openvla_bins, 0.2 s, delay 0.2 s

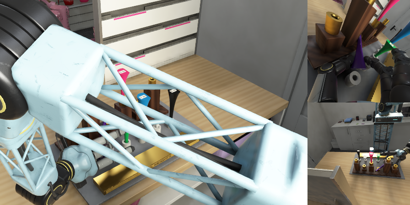R -174 144 1012, 32 -18 93, 88 -29 -37, 26, tips 0 -25 175, 30 101 174, 0 24 177, -30 104 173. Camera 736, 3 -82 -57

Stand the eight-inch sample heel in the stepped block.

130 116 119 128 128 128 18 128 124 130 128 127 129 128 134 131 128 128 128
